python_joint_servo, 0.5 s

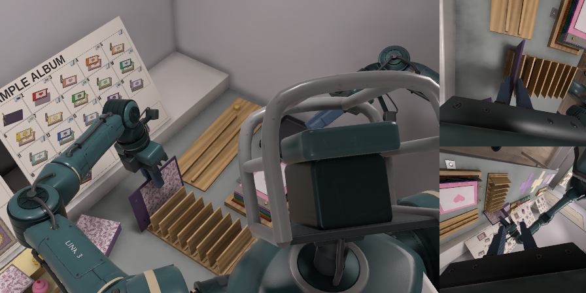R joints 82 66 -77 94 -34 76 -35, 443 -207 268, -11 88 -47, -80 20 57, 30. L joints 85 28 -91 69 102 -81 -15, 549 122 100, -10 -24 -97, -81 -55 22, 14. Torso joints 377. Base. Camera -287 255 1037, 67 -23 -70, -33 -95 0
right.servo_j([1.439, 1.160, -1.352, 1.635, -0.586, 1.323, -0.615])
right.gripper.move(0.030)
left.servo_j([1.485, 0.482, -1.590, 1.202, 1.775, -1.408, -0.270])
left.gripper.move(0.014)
torso.move(0.377)
base.move(0.000, 0.000, 0.000)

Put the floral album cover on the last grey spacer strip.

left.servo_j([1.486, 0.483, -1.590, 1.202, 1.775, -1.409, -0.269])
left.gripper.move(0.000)
